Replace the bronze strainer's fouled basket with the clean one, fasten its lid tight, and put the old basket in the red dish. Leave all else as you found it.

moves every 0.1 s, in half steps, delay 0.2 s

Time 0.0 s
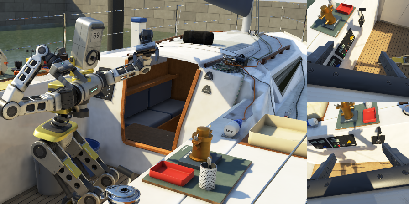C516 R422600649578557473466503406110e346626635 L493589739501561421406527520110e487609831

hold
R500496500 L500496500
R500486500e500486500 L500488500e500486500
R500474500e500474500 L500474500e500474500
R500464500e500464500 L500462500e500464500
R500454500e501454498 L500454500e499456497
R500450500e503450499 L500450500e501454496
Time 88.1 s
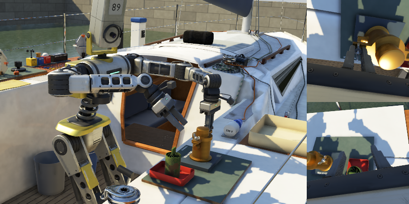C516 R532615569572567480474499403060e422579562 L566641636501600500430501428015e541591703

L500500500500560500500
L500500500500560500500
L500500500500560500500
L500500500500560500500
L500500500500560500500
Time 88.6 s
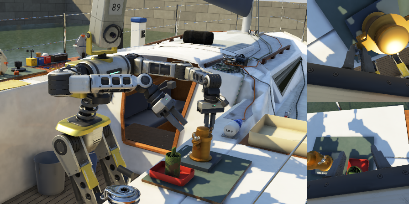C516 R532615569572567480474499403060e422579562 L566641636500600500403500476015e541591703

L500500500500548500500
L500500500501532498500
L500500500501526498500
L500500500501526498500
L500500500501526498500
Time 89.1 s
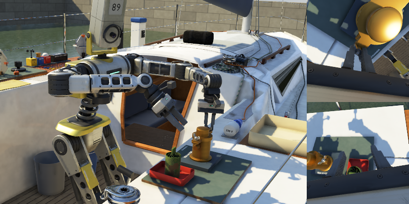C516 R532615569572567480474499403060e422579562 L566641636500600500401500514015e541590703

L500500500500500500500
hold
hold
hold
hold
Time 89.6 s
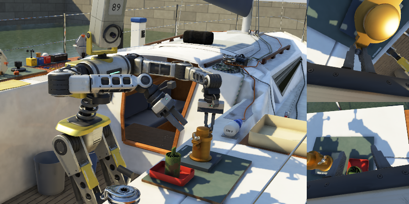C516 R532615569572567480474499403060e422579562 L566641636500600500402500519015e541590703

L500500500500500500521
hold
hold
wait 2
L500484500
L500462500
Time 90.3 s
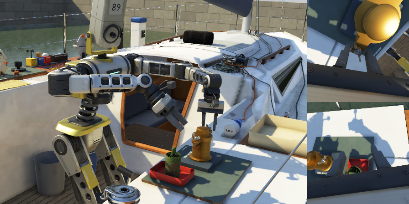C516 R532615569572567480474499403060e422579562 L566641636500600500402500519036e541590703

L502440504
L507424512500498500505
L514430523486482500500
L522452536467462503505
L532472550456450502500
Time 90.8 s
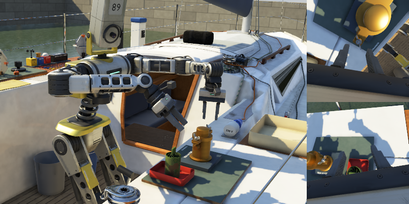C516 R531616569572567480474500403060e422579562 L567625638500600496401501513041e542583707

L537482557453446498505
L539486561453444491500
L542484563454444487505
L546482566456444483500
L547482567459444478504
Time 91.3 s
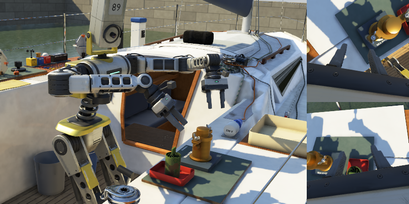C516 R532615569572567480474500403060e422579562 L577620654518589457407501463056e545590743

L542484561465450477500
L534486553473458480500
L523490534483474486500
L510496514494490494500
hold
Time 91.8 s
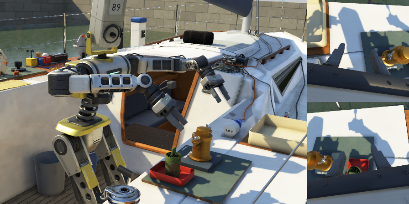C516 R532615569572567480474500403060e422579562 L587615669553567448430500428060e538594765

L498502499500500500500
hold
hold
hold
hold
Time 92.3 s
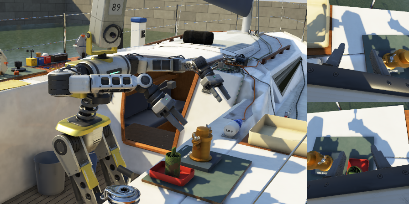C516 R532615569572567480474499403060e422579562 L588615669554567448431500428060e538594765

hold
hold
hold
hold
hold
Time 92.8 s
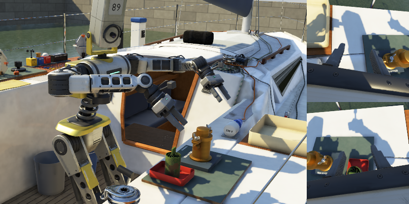C516 R532615569572567480474499403060e422579562 L588615669554567448431500428060e538594765

hold
hold
hold
hold
hold
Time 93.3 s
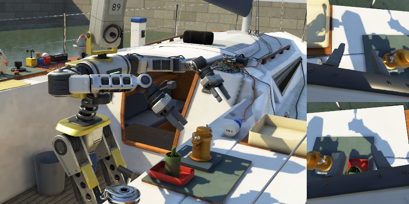C516 R532615569572567480474499403060e422579562 L588615669554567448431500428060e538594765

done
